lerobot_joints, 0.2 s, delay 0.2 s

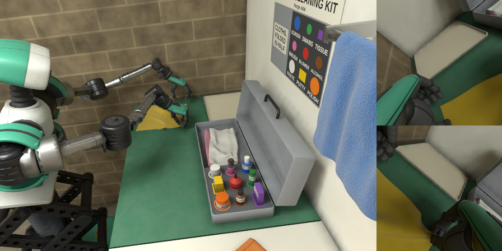R joints 95 -13 -90 52 -131 70 -104, 623 179 22, 1 8 -100, 100 -5 0, 0, tips 17 37 124, 22 51 125, 8 48 125, -13 47 121, -27 49 109. L joints 67 47 -34 70 62 -71 -6, 674 371 53, -2 -2 -100, -98 22 2, 40, tips 15 -19 124, 21 -74 125, 4 -74 125, -13 -74 121, -27 -77 109. Torso joints 167. Base. Camera 432 -885 707, 17 82 -55, 96 -27 -10
{"right_j1.pos": 95.4, "right_j2.pos": -12.6, "right_j3.pos": -90.4, "right_j4.pos": 51.9, "right_j5.pos": -131.3, "right_j6.pos": 70.4, "right_j7.pos": -103.6, "right_grip.pos": 0, "right_thumb_x.pos": 16.8, "right_thumb_y.pos": 36.7, "right_thumb_z.pos": 123.6, "right_index_x.pos": 22.2, "right_index_y.pos": 50.8, "right_index_z.pos": 125.3, "right_middle_x.pos": 7.8, "right_middle_y.pos": 47.9, "right_middle_z.pos": 125.4, "right_ring_x.pos": -12.6, "right_ring_y.pos": 46.7, "right_ring_z.pos": 121.4, "right_little_x.pos": -27.4, "right_little_y.pos": 48.7, "right_little_z.pos": 109.1, "left_j1.pos": 67.4, "left_j2.pos": 47.1, "left_j3.pos": -34.0, "left_j4.pos": 70.4, "left_j5.pos": 61.9, "left_j6.pos": -70.6, "left_j7.pos": -5.6, "left_grip.pos": 42, "left_thumb_x.pos": 15.2, "left_thumb_y.pos": -19.1, "left_thumb_z.pos": 124.4, "left_index_x.pos": 21.0, "left_index_y.pos": -74.0, "left_index_z.pos": 125.5, "left_middle_x.pos": 4.3, "left_middle_y.pos": -74.3, "left_middle_z.pos": 125.0, "left_ring_x.pos": -12.9, "left_ring_y.pos": -74.2, "left_ring_z.pos": 121.3, "left_little_x.pos": -27.2, "left_little_y.pos": -76.6, "left_little_z.pos": 109.4, "t1.pos": 166.9, "forward.pos": 0.0, "left.pos": 0.0, "turn_left.pos": 0.0}

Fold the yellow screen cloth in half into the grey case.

{"right_j1.pos": 95.5, "right_j2.pos": -12.1, "right_j3.pos": -90.8, "right_j4.pos": 53.0, "right_j5.pos": -131.8, "right_j6.pos": 71.0, "right_j7.pos": -102.9, "right_grip.pos": 0, "right_thumb_x.pos": 18.9, "right_thumb_y.pos": 67.4, "right_thumb_z.pos": 109.0, "right_index_x.pos": 19.0, "right_index_y.pos": 32.9, "right_index_z.pos": 116.5, "right_middle_x.pos": 5.3, "right_middle_y.pos": 38.4, "right_middle_z.pos": 120.0, "right_ring_x.pos": -12.6, "right_ring_y.pos": 47.0, "right_ring_z.pos": 121.4, "right_little_x.pos": -27.5, "right_little_y.pos": 48.3, "right_little_z.pos": 109.1, "left_j1.pos": 66.6, "left_j2.pos": 46.9, "left_j3.pos": -34.1, "left_j4.pos": 70.0, "left_j5.pos": 61.7, "left_j6.pos": -69.6, "left_j7.pos": -5.9, "left_grip.pos": 42, "left_thumb_x.pos": 14.9, "left_thumb_y.pos": -18.7, "left_thumb_z.pos": 124.6, "left_index_x.pos": 20.8, "left_index_y.pos": -74.7, "left_index_z.pos": 125.0, "left_middle_x.pos": 4.3, "left_middle_y.pos": -74.3, "left_middle_z.pos": 124.9, "left_ring_x.pos": -12.7, "left_ring_y.pos": -74.1, "left_ring_z.pos": 121.5, "left_little_x.pos": -27.0, "left_little_y.pos": -76.4, "left_little_z.pos": 109.4, "t1.pos": 166.9, "forward.pos": 0.0, "left.pos": 0.0, "turn_left.pos": 0.0}
